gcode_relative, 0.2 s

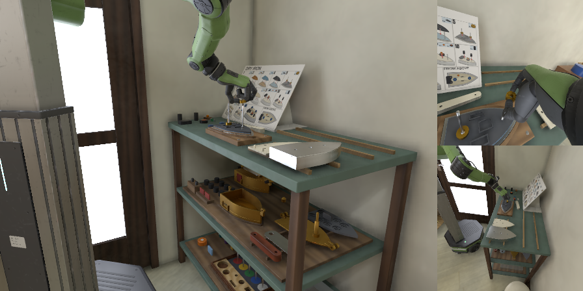R 325 -517 931, 36 -16 -92, 1 -98 17, 10, tips 17 29 107, 18 63 108, 6 45 64, -10 43 58. Base. Camera -694 -645 1050, 94 20 -26, 21 -98 -1

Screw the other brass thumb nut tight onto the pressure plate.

G91 G1 X0.0 Y0.2 Z-4.1 A0.6 B0.5 C0.0 S0.0
